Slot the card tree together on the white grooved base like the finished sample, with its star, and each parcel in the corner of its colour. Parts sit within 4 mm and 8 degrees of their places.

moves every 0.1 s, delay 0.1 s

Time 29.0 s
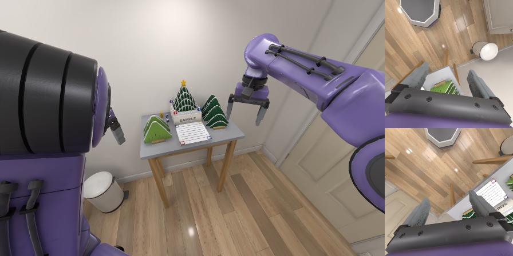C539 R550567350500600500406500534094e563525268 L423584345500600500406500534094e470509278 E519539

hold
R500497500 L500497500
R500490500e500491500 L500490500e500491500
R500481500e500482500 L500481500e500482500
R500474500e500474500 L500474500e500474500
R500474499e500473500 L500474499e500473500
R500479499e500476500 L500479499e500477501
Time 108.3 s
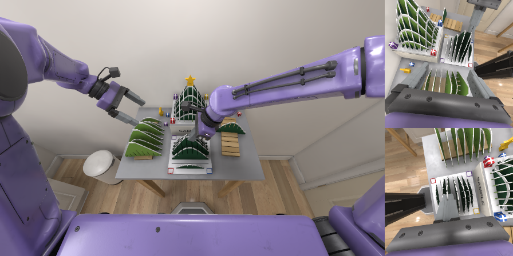C555 R501607319456590501502500600001e577508275 L452591338564576499499500400094e453507276 E500554

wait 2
R499502500
R499503500
R499504501
R500502502501500500500
R500502502
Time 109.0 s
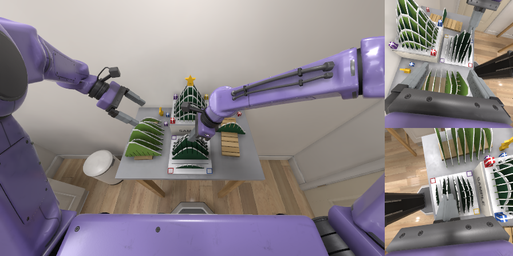C555 R501608319456590501502500600001e577508276 L452591338564576499499500400094e453507276 E500554

R500501502
R499501500
R499501499
R498502499
R498502499
R499503499
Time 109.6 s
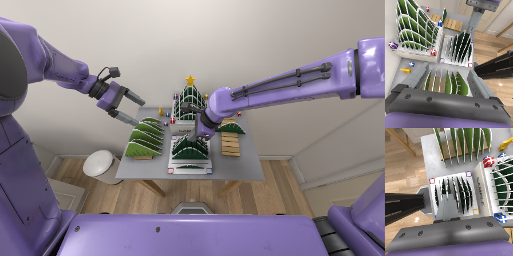C555 R501609319455589502502499600001e576508276 L452591338564576499499500400094e453507276 E500554

R501505499499500501500
R503506499499500502500
R504508499499500502500
R504508500500500501500
R503508500
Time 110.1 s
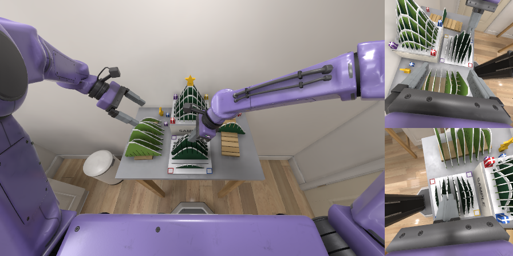C555 R501610319452588501502499600001e579509278 L452591338564576499499500400094e453507276 E500554

R499500500500500500500
R498499500
hold
hold
R500499500500500500500
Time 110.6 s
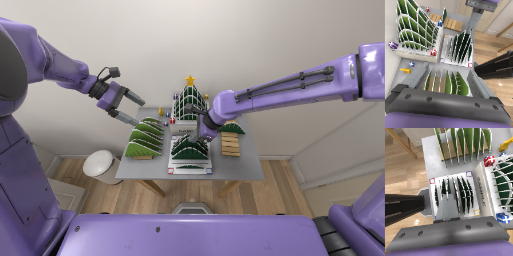C555 R502610319452588501502500600001e580510277 L452591338564576499499500400094e453507276 E500554

hold
hold
R500498500500500499500
R499496500500500497500
R499495500500500496500
R498494500500500495500
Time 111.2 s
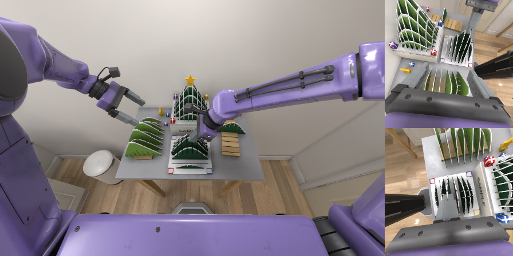C555 R502609319454589501502500600001e578508276 L452591338564576499499500400094e453507276 E500554

R498496499500500496500
R499498500
R500501500500499499500
R500502500
R500502498
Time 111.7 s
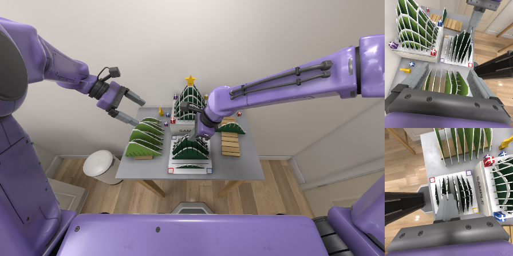C555 R501608319458591501502500600001e575507275 L452591338564576499499500400094e453507276 E500554

R500501497
hold
R499501499
R498502501
hold
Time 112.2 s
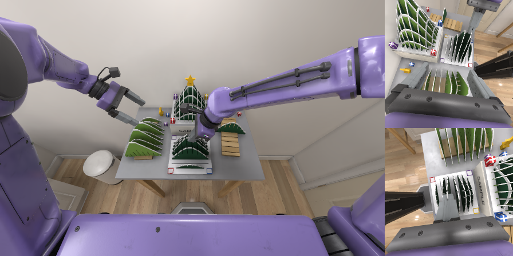C555 R501609319458591501501499600001e575507276 L452591338564576499499500400094e453507276 E500554

R499502501
R500503501500500501500
R502504500500500502500
R504505500500500503500
R505505500500500503500
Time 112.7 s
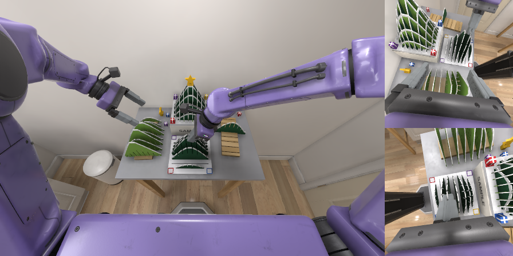C555 R501610319456590501501499600001e576508277 L452591338564576499499500400094e453507276 E500554

R504506500
R502505500
R501505500
hold
R500502500500500500500
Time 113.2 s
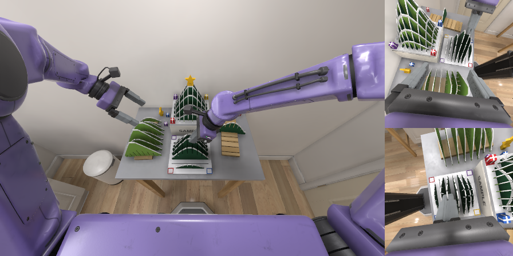C555 R502612319454589501501499600001e578510278 L452591338564576499499500400094e453507276 E500554

hold
hold
hold
R500501500500500500511
hold
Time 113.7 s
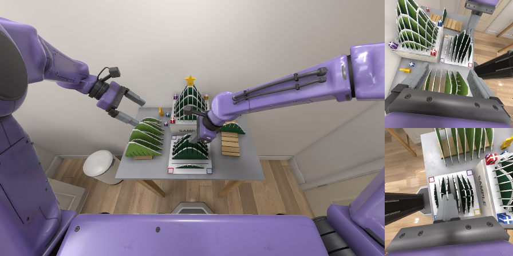C555 R502612319454589501501499600007e578510278 L452591338564576499499500400094e453507276 E500554

R500500500
hold
hold
hold
R500487500
R501473500
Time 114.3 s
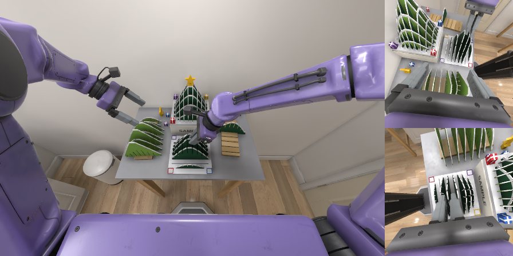C555 R502612319454589501501500600012e578509278 L452591338564576499499500400094e453507276 E500554

R505459503
R512457506500501501500
R524470514500501503500e528501487
R535489521500502504500e534510497
R544508528500502505500
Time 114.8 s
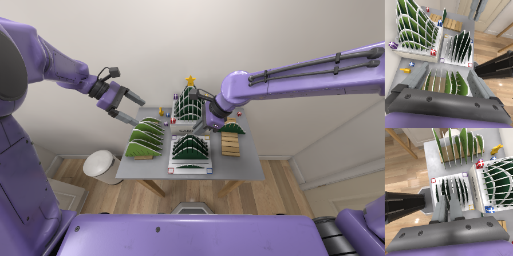C554 R509597323452587502502499600012e587508271 L452591338565576499498500400094e454507276 E500554

R549518531500502505500
R550523531500502505500
R549523530500503505500
R549524529500503505500
R549524530500503505500e532532508
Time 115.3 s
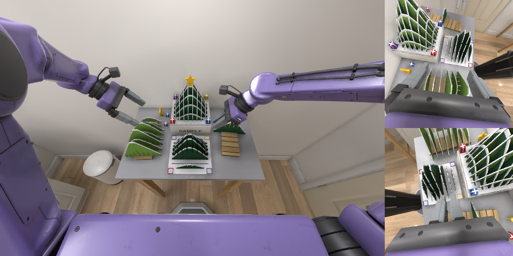C555 R531606336444583504506500600012e602518274 L452591338564576499499500400094e453507276 E500554

R550524530500503505500
R550524530500503505500
R549523530501502505500
R545522528501502505500
R537517523501502504500
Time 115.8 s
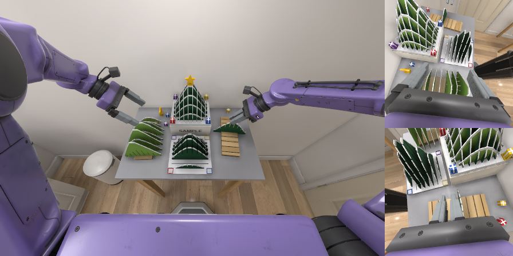C555 R552616349438578506510500600012e614533277 L452591338564576499499500400094e453507276 E500554

R527513516500502503500
R515507509
hold
hold
hold
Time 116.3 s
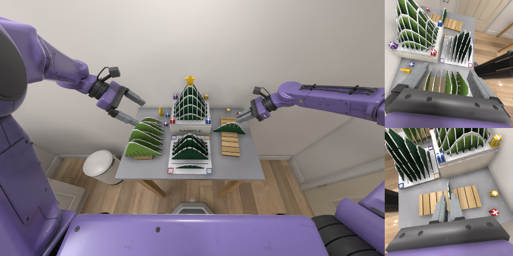C555 R560620353436576507511500599012e616537279 L452591338564576499499500400094e453507276 E500554

hold
hold
R500509500
R499519499
R499525499
R500523500
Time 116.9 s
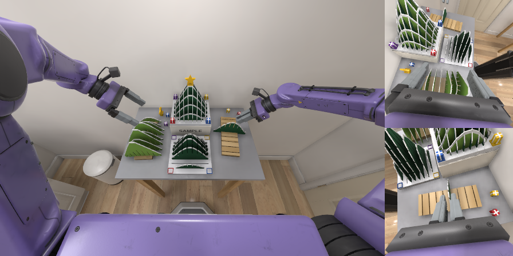C555 R559624353436576507511500599012e616539281 L452591338564576499499500400094e453507276 E500554

R501519500e502511505
R500515500e502509504
R500509499e502506502
Re500502501
hold
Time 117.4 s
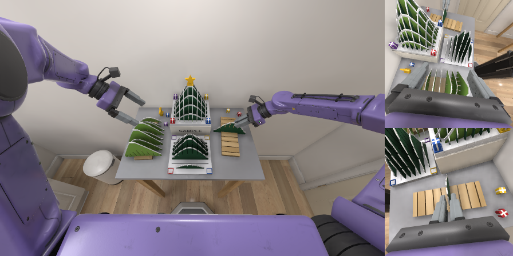C555 R559631353436576507511500599012e616543282 L452591338564576499498500400094e453507276 E500554

R500500500
hold
R500500500500500500487
hold
hold
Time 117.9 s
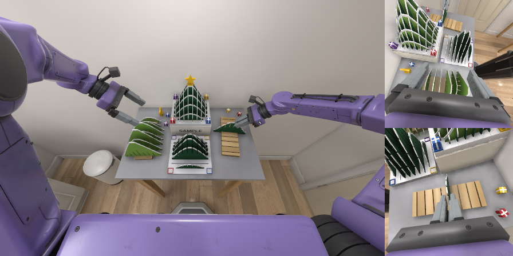C555 R559631353436576507511500599001e616543282 L452591338564576499499500400094e453507276 E500554

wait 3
R500488500
R500476500
R499463500
R498458498
R496455497e500481485
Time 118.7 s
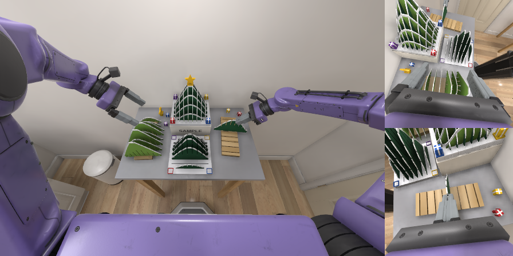C555 R559624353436576507511500599001e616539280 L452591338564576499499500400094e453507276 E500554

R494455496e500482484
R492457493500499500500e499482484
R489458491e498481484
R485459487500499499500e497481484
R479460483500499499500
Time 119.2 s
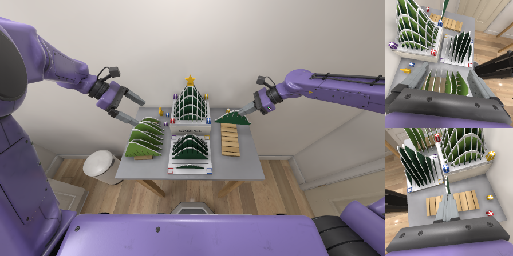C555 R556603350436577507511500599001e615529271 L452591338564576499498500400094e453507276 E500554

R471461476500498499500
R463462470
R456467464499497500500
R451473459499497499500
R449480457499497499500e488481484
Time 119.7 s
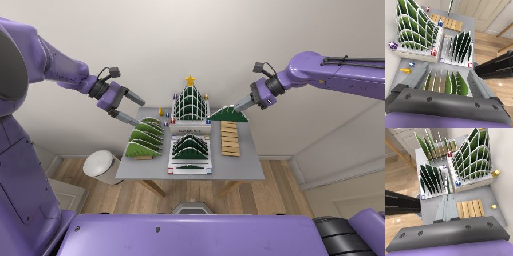C555 R542587339437578505508500600001e611519263 L452591338564576499498500400094e453507276 E500554

R447485456500497499500
R447492456500497500500e489488491
R447499456500497500500e493494499
R450511457499497500500e494499509
R453524461500497500500e488497516
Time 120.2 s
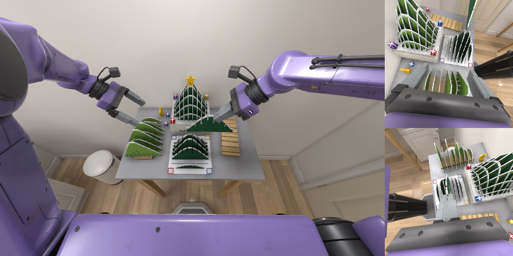C555 R518583320439579503504500600001e606514260 L452591338564576499498500400094e453507276 E500554

R462541469500498500500e482497523
R471555477
R483564486499499500500
R491567492
R497565497
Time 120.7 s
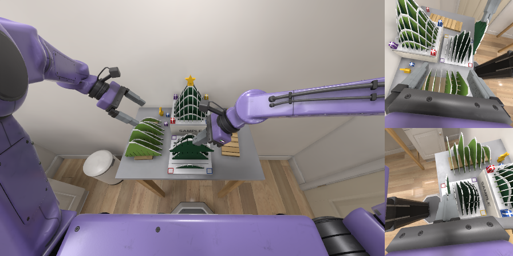C555 R505603308439579501502500600001e597514273 L452591338564576499499500400094e454507276 E500554

R499559499
R500547500
R500534500
R501519500
R501509500
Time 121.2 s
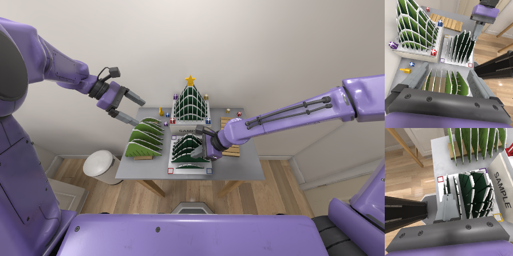C555 R504625308439579500501501600001e593522286 L452591338564576499499500400094e453507276 E500554

hold
R500500500
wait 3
R500500500
R500502500
R500504501
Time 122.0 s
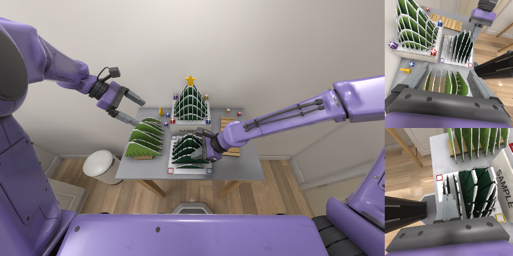C555 R504626308439579501501500600001e592523287 L452591338564576499499500400094e453507276 E500554

R500504501
R500503502
hold
R500501502
R499501500
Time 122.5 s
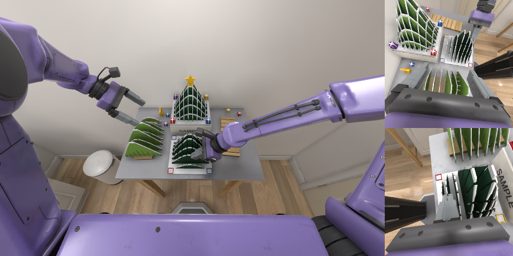C555 R504627308439579500501501600001e592524288 L452591338564576499499500400094e453507276 E500554

R498502500501500500500
R498502499
R498502499
R499503499500500501500
R501505499500500502500
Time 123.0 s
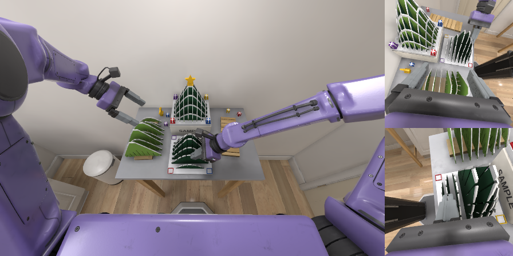C555 R503628308439579501501500600001e592524289 L452591338564576499499500400094e453507276 E500554

R502506500500500503500
R502506500500500503500
R502506500
R501506500
hold
